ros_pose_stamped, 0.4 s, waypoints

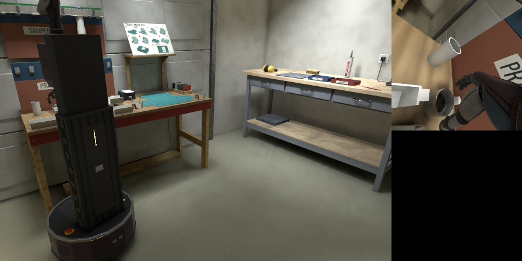R 624 -168 813, 15 -21 -97, 82 58 0, 72, tips 12 -3 105, 20 82 106, 5 82 105, -8 34 56, -18 33 50. Base. Camera -1339 648 1301, 57 -74 -36, -79 -61 1
pose: {position: {x: 0.6238, y: -0.1676, z: 0.8127}, orientation: {x: 0.455, y: 0.881, z: -0.059, w: 0.116}}
gripper: {position: 0.0721}
thumb: {thumb_x: 0.0123, thumb_y: -0.0028, thumb_z: 0.1046}
index: {index_x: 0.0201, index_y: 0.0818, index_z: 0.1055}
middle: {middle_x: 0.0048, middle_y: 0.0819, middle_z: 0.1053}
ring: {ring_x: -0.0081, ring_y: 0.0337, ring_z: 0.0556}
little: {little_x: -0.0177, little_y: 0.0327, little_z: 0.0502}
base: {forward: 0.0000, left: 0.0000, turn_left: 0.000}

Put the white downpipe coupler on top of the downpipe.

pose: {position: {x: 0.6237, y: -0.1671, z: 0.7788}, orientation: {x: 0.459, y: 0.879, z: -0.059, w: 0.115}}
gripper: {position: 0.0719}
thumb: {thumb_x: 0.0122, thumb_y: -0.0025, thumb_z: 0.1045}
middle: {middle_x: 0.0048, middle_y: 0.0821, middle_z: 0.1053}
ring: {ring_x: -0.0081, ring_y: 0.0345, ring_z: 0.0553}
little: {little_x: -0.0175, little_y: 0.0327, little_z: 0.0503}
